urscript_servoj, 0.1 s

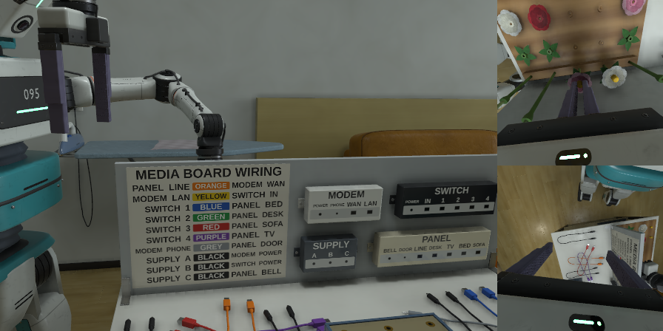R joints 141 38 -104 108 -47 97 -113, 340 -150 453, 0 0 -100, 0 100 0, 128. L joints 95 43 -110 99 94 -65 -18, 482 176 144, 5 -15 -99, 95 30 0, 13. Torso joints 402. Base. Camera 692 -777 538, -12 97 -23, 99 13 2
servoj([2.4628, 0.6662, -1.8077, 1.8828, -0.8160, 1.6875, -1.9650]) # right
rq_move(0) # right
servoj([1.6658, 0.7523, -1.9123, 1.7309, 1.6456, -1.1371, -0.3213]) # left
rq_move(230) # left
set_torso([0.402])
set_base([0.000, 0.000, 0.0000])

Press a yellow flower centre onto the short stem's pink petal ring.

servoj([2.4601, 0.6624, -1.8086, 1.8762, -0.8168, 1.6888, -1.9680]) # right
servoj([1.6465, 0.7447, -1.9197, 1.7175, 1.6375, -1.1263, -0.3252]) # left
rq_move(255) # left
set_base([0.000, 0.000, 0.0001])
